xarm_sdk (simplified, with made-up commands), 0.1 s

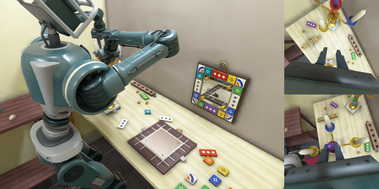R 302 140 301, -1 53 -85, 100 1 0, 19. L 422 342 333, 18 19 -96, 72 -70 0, 30. Base. Camera -180 -712 707, 57 63 -53, 75 -66 1
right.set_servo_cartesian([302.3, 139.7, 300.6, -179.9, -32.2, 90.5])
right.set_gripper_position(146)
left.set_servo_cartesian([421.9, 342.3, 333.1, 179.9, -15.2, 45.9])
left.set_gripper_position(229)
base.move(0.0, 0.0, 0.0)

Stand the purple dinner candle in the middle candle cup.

right.set_servo_cartesian([302.3, 139.8, 290.3, -179.8, -32.0, 90.5])
right.set_gripper_position(99)
left.set_servo_cartesian([422.1, 342.5, 333.0, 179.9, -15.2, 45.9])
